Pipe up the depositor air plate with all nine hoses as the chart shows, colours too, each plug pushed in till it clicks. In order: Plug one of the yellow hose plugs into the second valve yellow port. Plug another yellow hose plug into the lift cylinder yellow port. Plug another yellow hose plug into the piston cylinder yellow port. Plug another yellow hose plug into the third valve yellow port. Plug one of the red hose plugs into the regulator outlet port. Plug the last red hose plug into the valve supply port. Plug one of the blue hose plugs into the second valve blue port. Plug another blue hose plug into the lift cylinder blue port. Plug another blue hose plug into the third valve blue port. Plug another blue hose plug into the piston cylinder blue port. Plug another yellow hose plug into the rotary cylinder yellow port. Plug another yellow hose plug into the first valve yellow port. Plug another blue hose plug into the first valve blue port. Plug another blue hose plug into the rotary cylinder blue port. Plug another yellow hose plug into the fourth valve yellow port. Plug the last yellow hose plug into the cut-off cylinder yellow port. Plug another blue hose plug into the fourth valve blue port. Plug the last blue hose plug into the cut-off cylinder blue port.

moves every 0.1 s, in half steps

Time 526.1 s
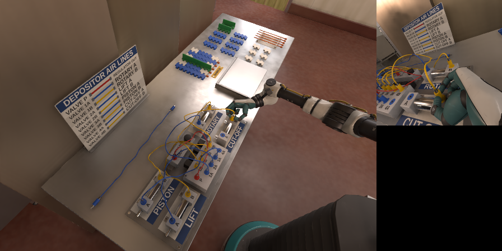C554 R565696403453546425414495550003t520535607i518560609m506545562r489543556l478542551e652643369

Rt499493499i500507499m500499503r500499502l500499501
R501494498t498493500m500498507r500498506l501497503
R508484509t498496499i499503499m500498507r500499504l500499504
R517470523t499499500m500499507r501497504l501499503
R523438533i500499500m500500505r501498504l500501504
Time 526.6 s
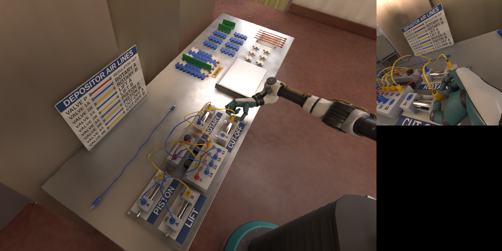C554 R567695406453546425414495550012t518528606i517566608m506543570r490541561l478540555e651642370

R521410531503502500500t500501500i500499500r500499505l501499504
R507386528508508493500l501499504
R488378526511514486500m500500501l500500502
R455398526515520481500l500500501
R425428529516522479500
